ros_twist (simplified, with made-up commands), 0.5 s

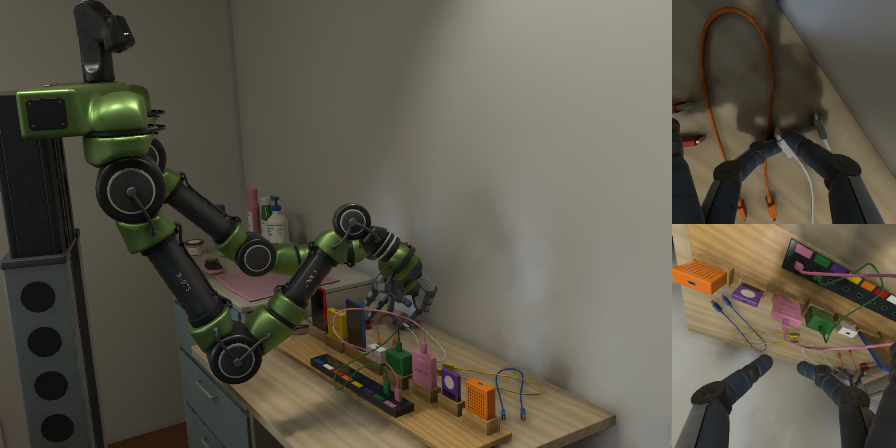R 623 -186 234, 35 26 -90, -73 68 -9, 67, tips 0 -21 146, 12 104 128, -12 21 147. L 743 259 17, 1 -1 -100, 88 -47 1, 47, tips 0 9 146, 12 -103 128, -12 -7 145. Base. Camera 161 -1550 748, 21 95 -23, 97 -23 -5

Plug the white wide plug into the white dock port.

right_twist: {linear: {x: 0.019, y: 0.055, z: 0.027}, angular: {x: -0.02, y: 0.03, z: 0.16}}
right_gripper: {position: 0.066}
right_thumb: {thumb_x: 0.000, thumb_y: 0.000, thumb_z: 0.000}
right_index: {index_x: 0.000, index_y: 0.000, index_z: 0.000}
right_middle: {middle_x: 0.000, middle_y: 0.000, middle_z: 0.000}
left_twist: {linear: {x: -0.024, y: 0.004, z: 0.063}, angular: {x: -0.11, y: -0.04, z: 0.00}}
left_gripper: {position: 0.032}
left_thumb: {thumb_x: 0.000, thumb_y: 0.000, thumb_z: 0.000}
left_index: {index_x: 0.000, index_y: 0.000, index_z: 0.000}
left_middle: {middle_x: 0.000, middle_y: 0.000, middle_z: 0.000}
cmd_vel: {linear: {x: 0.000, y: 0.000}, angular: {z: 0.000}}
